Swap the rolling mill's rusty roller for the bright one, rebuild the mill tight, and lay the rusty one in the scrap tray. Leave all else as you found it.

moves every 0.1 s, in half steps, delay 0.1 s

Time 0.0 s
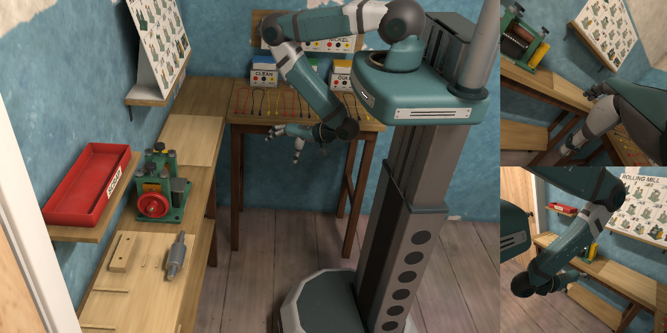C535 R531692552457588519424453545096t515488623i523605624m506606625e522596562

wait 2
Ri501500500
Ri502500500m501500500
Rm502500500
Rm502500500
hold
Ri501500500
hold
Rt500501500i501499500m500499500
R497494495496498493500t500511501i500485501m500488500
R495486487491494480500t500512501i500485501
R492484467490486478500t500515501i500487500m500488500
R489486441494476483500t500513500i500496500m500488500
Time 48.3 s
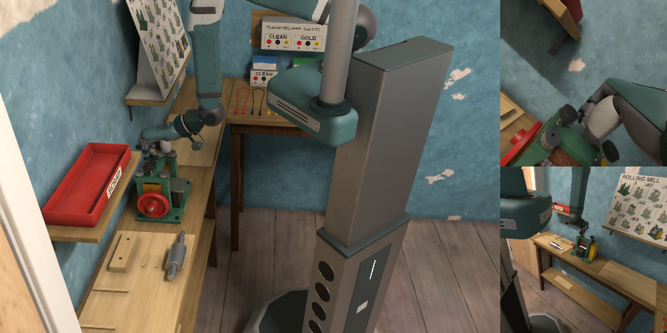C535 R431671502461592499408461498000t521544580i518546624m506544574e484545507

Ri499502500
R501500498
R503502481500496500500
R507502463500492500500i500502501
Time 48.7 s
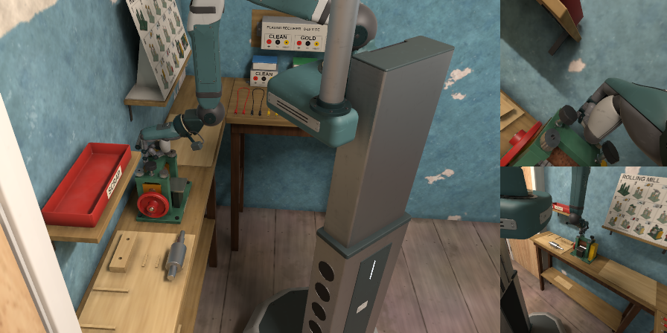C535 R431671502461592499408461498000t521544580i517546624m506544574e484545507

R511500460500492500500
R519500467500492500500i500499500
R527500475500494500500i500496499
R534500486500496500500
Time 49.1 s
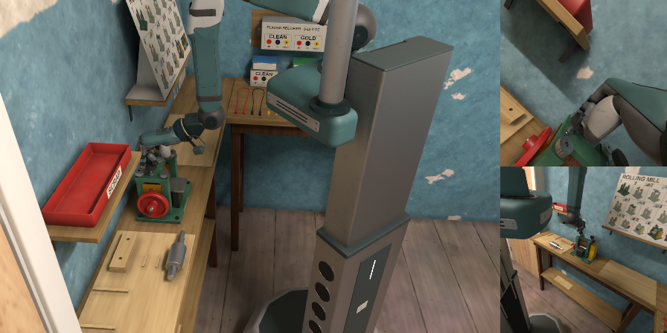C535 R433671495461592497408461493000t521544580i517553626m506544574e484545503

R541500500
R547500515500502498500i501493498
R535500543500508498500i501492498
R514500565500514500500i501493498
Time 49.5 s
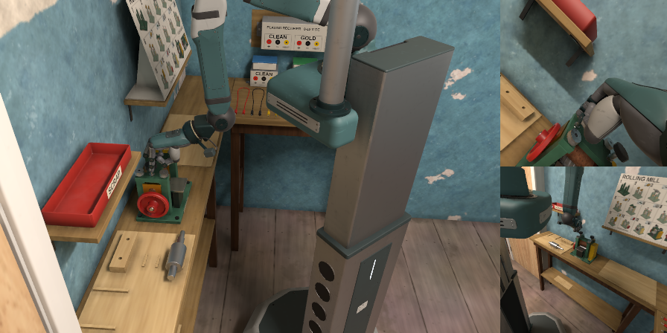C535 R440671493461592496408461491000t521544580i517550625m506544574e484545501

R478502553500512500500i500499500
R451500527i500502501
R452498497
R464498480500496500500
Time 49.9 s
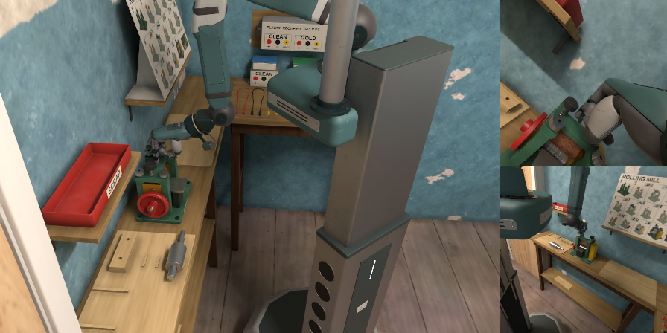C535 R437671503461592499408461499000t521544580i517546624m506544574e484545508

R483500471500494500500
R498500467500492500500
R508500465500492500500
R515500469500494500500i500496499
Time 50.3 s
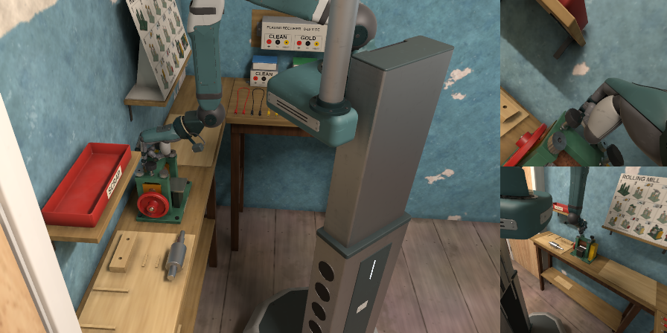C535 R432671498461592498408461495000t521544580i517551626m506544574e484545505

R525500477500494500500
R536500487i500494498
R543500500i501494498
R547500515500502500500i501490497
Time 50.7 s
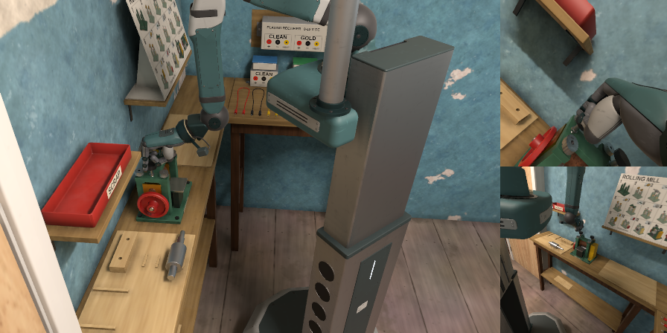C535 R436671493461592496408461491000t521544580i516554626m506544574e484545501

R537500542500508500500i502489497
R516500566500514500500i501493498
R480500552500512498500i500501500
R450500525
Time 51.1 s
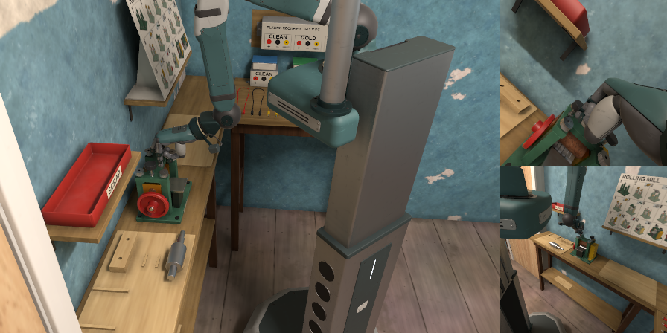C535 R442671500461592498408461496000t521544580i518545623m506544574e484545506

R452500497i500501501
R467498481500496500500
R483498471500494502500i499502501
R496500466500492502500
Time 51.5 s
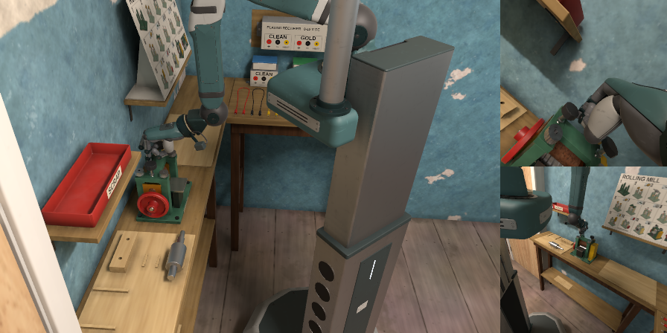C535 R433671502461592499408461497000t521544580i518547624m506544574e484545507

R508500465500492500500
R517500469500494500500i500497499
R527500477500494500500i501496499
R536500487i501495498
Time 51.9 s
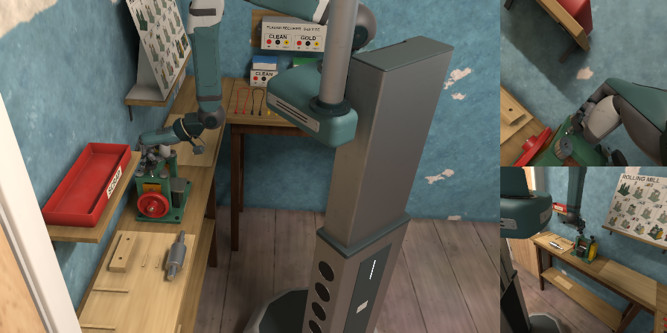C535 R433670495461592497408461493000t521544580i517552626m506544574e484545503

R543500500
R547500515500502500500i501491497
R537500542500508500500i501488496
R516500564500514498500i500493498
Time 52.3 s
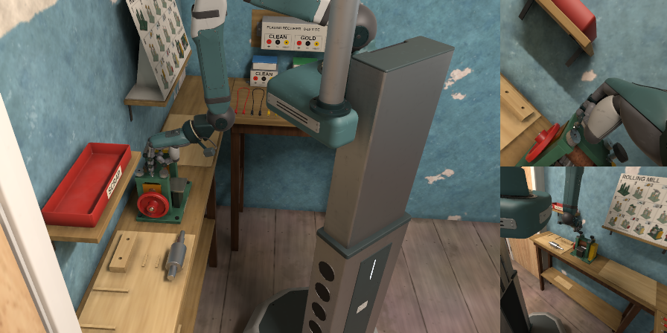C535 R440670493461592496409461491000t521544580i518551625m506544574e484545502

R480500552500512498500i500501500
R450500525500506500500
R452500497500500500500
R466500480500496500500
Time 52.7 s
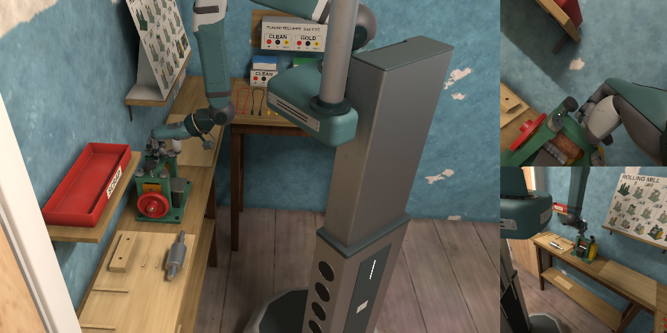C535 R437671503461592499408461499000t521544580i518545624m506544574e484545508

R483498471500494500500
R498500466500492500500i499502501
R509500463500492500500i499502501
R517498467500492500500
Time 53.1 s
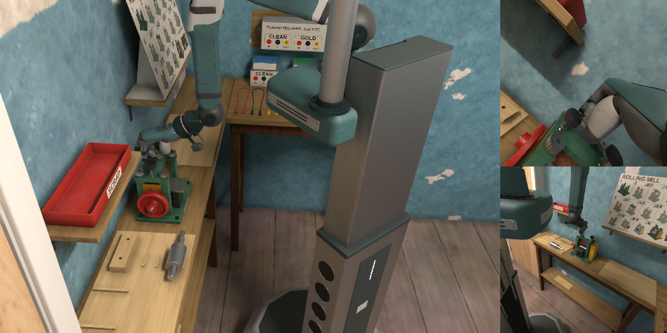C535 R432671498461592498408461495000t521544580i517548625m506544574e484545505

R526498479i500498499
R533500490500496500500
R539500499i500498499
R543500514500502500500i501496499
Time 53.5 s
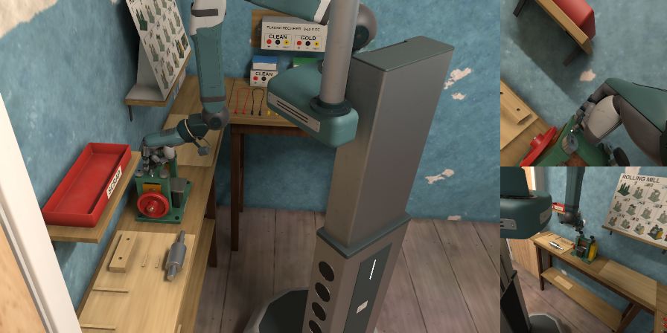C535 R436670493461592496408461491000t521544580i516553626m506544574e484545501

R533498541500508500500i501496499
R511500559500512500500i501495499
R477500547500512500500i500498499
R451500527500508500500
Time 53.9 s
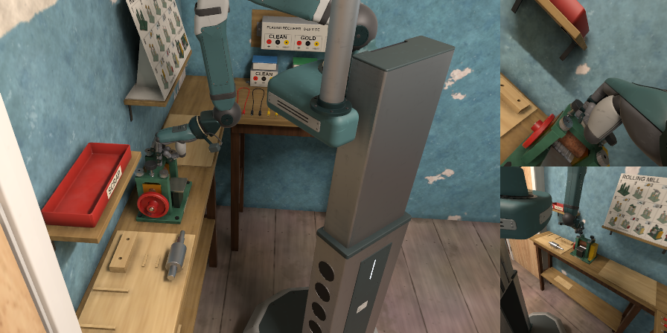C535 R442670500461592498408461496000t521544580i517548625m506544574e484545506

R448500507500502500500
R459498494500498500500
R478498493
hold
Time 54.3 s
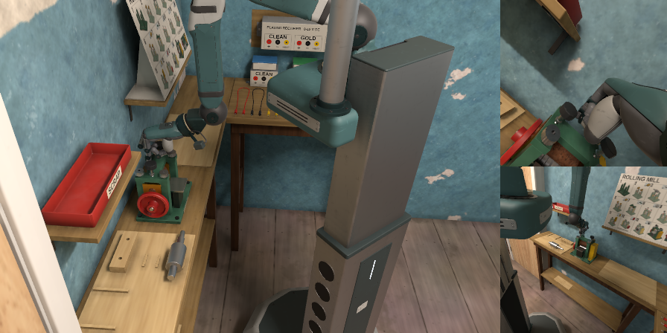C535 R432670503461592499408461498000t521544580i518545624m506544574e484545508

Ri500502501
hold
R501500498
R505500480500496500500
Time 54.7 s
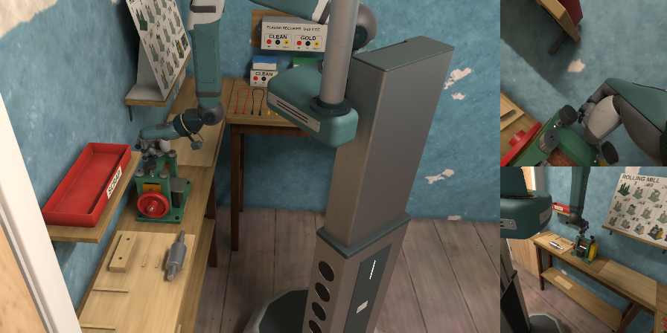C535 R431670502461592499408461498000t521544580i518546624m506544574e484545507

R509500463500492500500
R511500460500492500500i500501500
R515500469500492500500
R525500477500494500500i500496499
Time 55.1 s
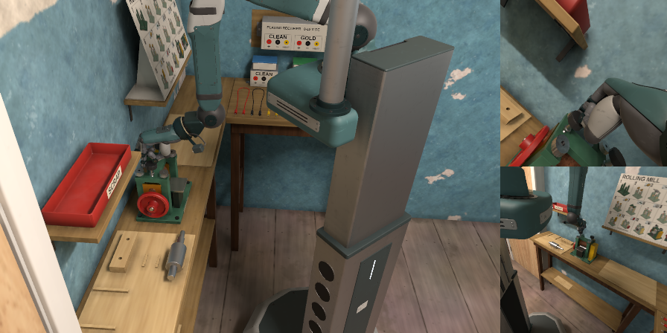C535 R432670496461592497408461494000t521544580i517551626m506544574e484545504

R534500486500496500500i500496499
R541500500
R543500516500502500500i500496499
R530500540500508500500i500497499
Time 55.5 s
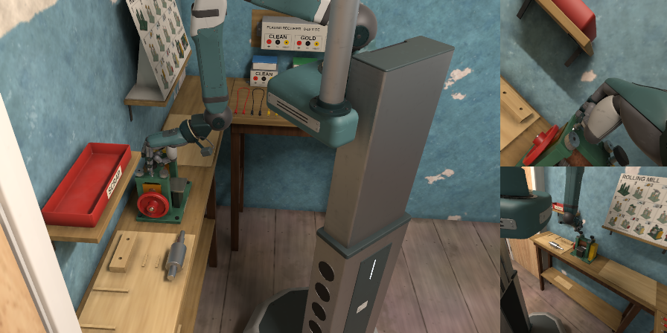C535 R438670493461592496408461491000t521544580i517548625m506544574e484545501

R510500555500512500500i500499500
R479500547500512500500i500501500
R451500529500508500500
R451500502500500500500
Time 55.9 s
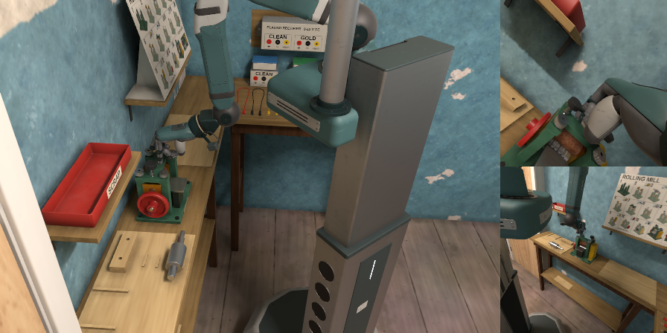C535 R440670502461592499408461498000t521544580i518546624m506544574e484545507

R464498480500496500500
R485498471500494500500
R498500467500492500500
R508500467500492500500i500501500
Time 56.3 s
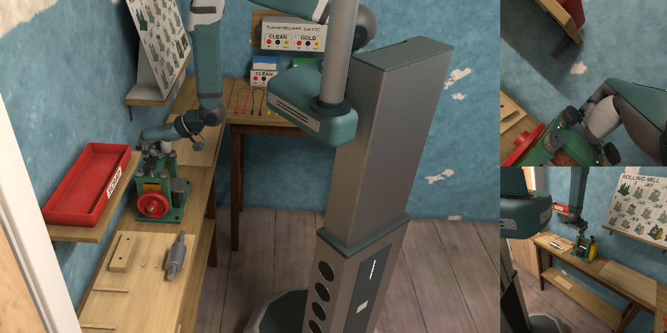C535 R432670500461592498408461496000t521544580i517547624m506544574e484545506

R518500471500494500500
R527500477500494500500
R536500487
R541500500
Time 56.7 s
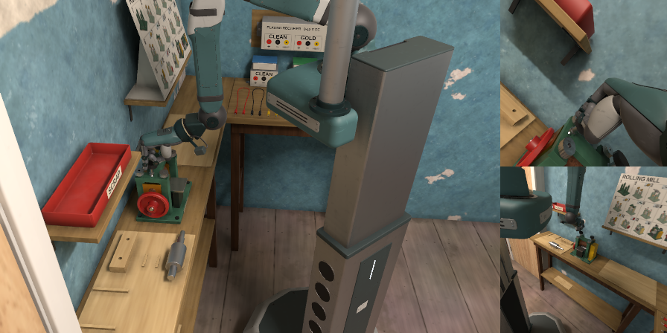C535 R434670493461592496408461492000t521544580i517548624m506544574e484545502

R543500514500502500500i499501500
R530500538500508500500i499501500
R510500555500512500500i500501500
R479500547500512500500
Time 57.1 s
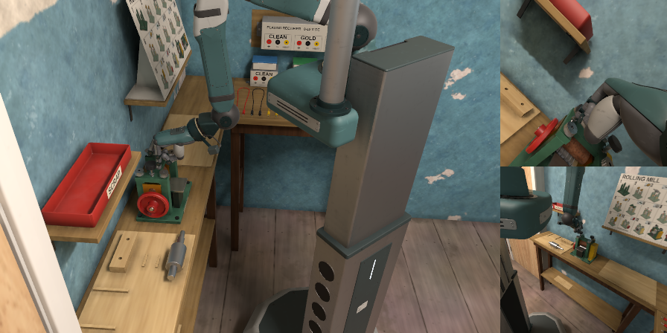C535 R442670497461592497408461494000t521544580i518546624m506544574e484545504

R451500529i500501500
R448500507
R459500492
R477498491500498500500i499503501
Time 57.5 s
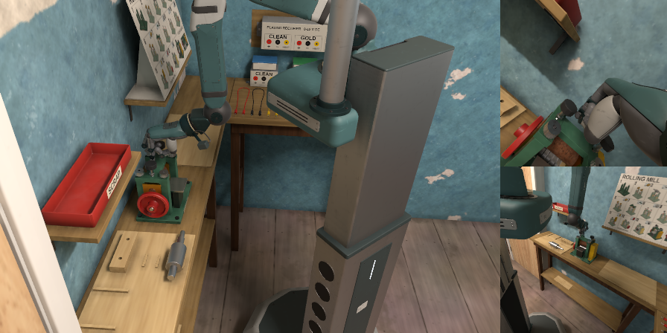C535 R434670503461592499408461499000t521544580i518545623m506544574e484545508

hold
Ri500502501
hold
R500498500i500502501
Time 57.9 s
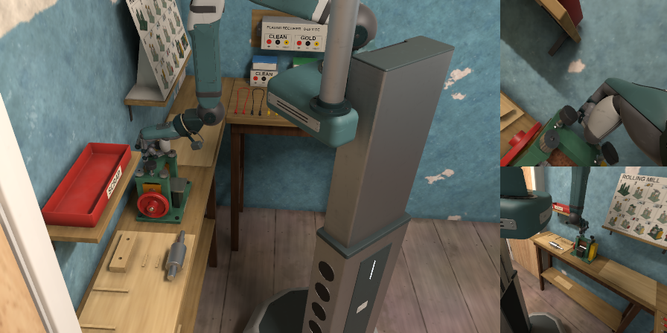C535 R431670502461592499408461498000t521544580i518546624m506544574e484545507

R500486500500500498500
R502472500501500496500
R503468497500498490500
R504472493501498485500
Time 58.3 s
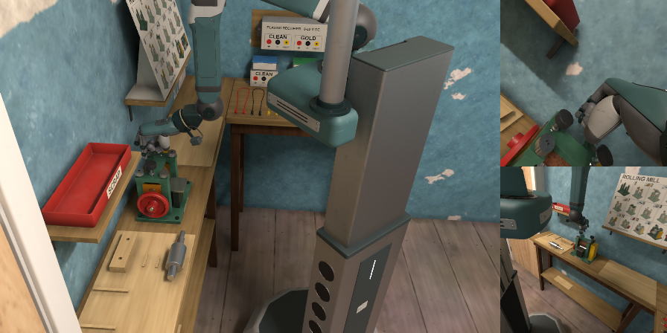C535 R432666502463593499407463498000t521544580i518547624m506544574e485541507

R504482493501498485500
R503490495501498489500
R501496498500500494500
hold
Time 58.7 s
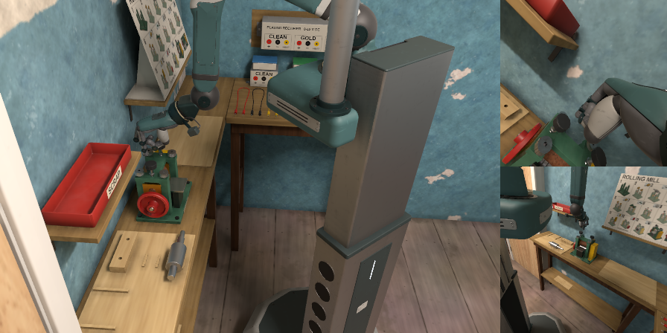C535 R432663501472596499404472496000t521544580i518547624m506544574e489534507

hold
R500500500500500500500
Rt500500508i499509503m500500505
Rt498492529i499528505m499504522
Rt496468542i501545502m498527543
Rt495449534i506547498m500552544
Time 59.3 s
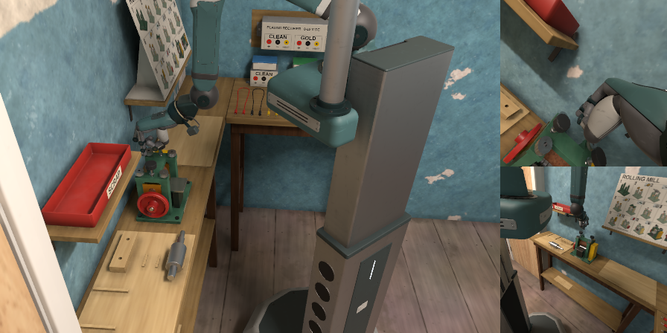C535 R432663501472596499404472497000t520544590i517556627m506543581e490533507

Rt497454516i505531496m501556528
Rt498470501i505520495m502537508
Rm501518500
Rt500494499
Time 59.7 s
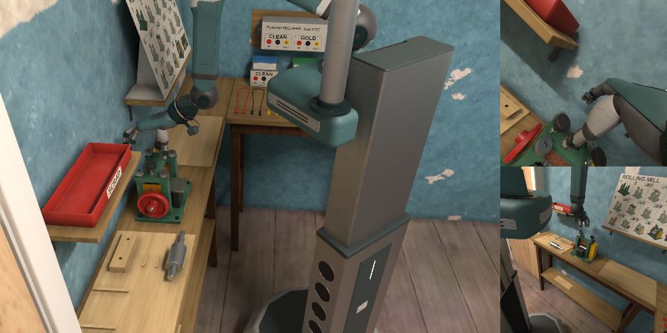C535 R432663501472596499404472497090t516493624i522598627m506599626e490533507

Ri501506498
hold
hold
R505502495494504500500t500511501i501490500m500487500
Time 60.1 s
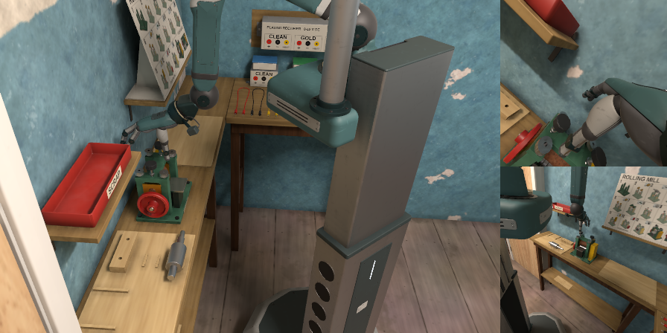C535 R432663501472596499404472497096t515488623i523603625m506606625e490533507

R510504491490506500500t500516501
R514506488488508501500t500515501i500490500m500487500
R514508488485508499500t500512500i500491499m500488500
R510516489487508499500t500513500i500489500m500488500
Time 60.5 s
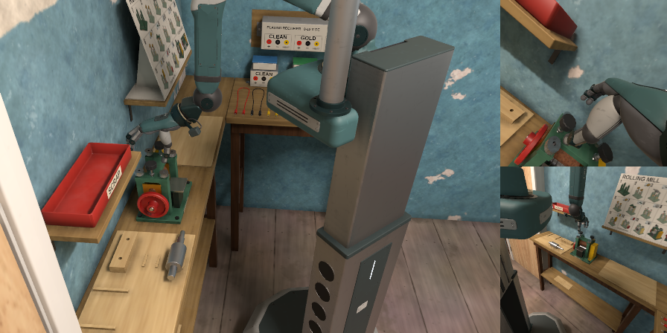C535 R435664498472596493404472503074t516503624i524592626m506592625e489534506

R508524492492506500500t500512500i500489500m500488500
R505526497496502501500t500505500i500495500m500495500
R502520500t500503500i500495500m500495500
R500512500i500498500m500499500
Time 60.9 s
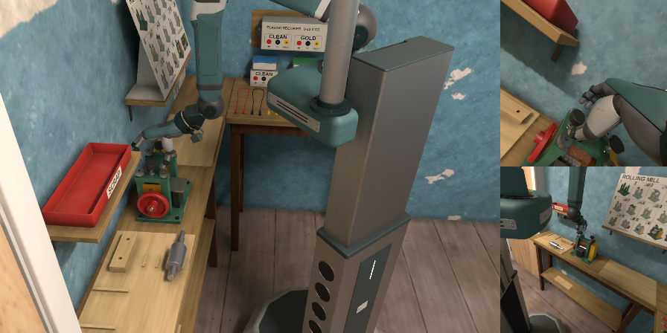C535 R436669497472595488404472508051t516514624i524581626m506580625e487539505

Rt500513498i499493499m500493499
Rt500504500i500497500m500498500
Rt501515498i500491499m500492499
Rt500501501i501496501m500496501
